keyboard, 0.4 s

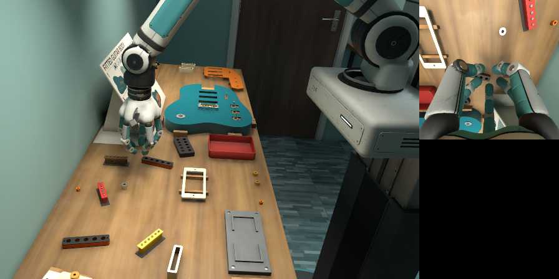R -156 509 848, -1 100 1, -60 -2 80, 33, tips 0 -26 146, 22 -7 146, 14 19 146, -13 19 146, -22 -7 146. Base. Camera 600, 4 49 87, 100 -7 0

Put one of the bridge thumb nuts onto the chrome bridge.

> a29 f25 s58 q11 l1 x23 thumb 0 10 -4 index -11 4 -6 middle -7 -9 -6 ring 6 -10 -6 little 11 4 -6
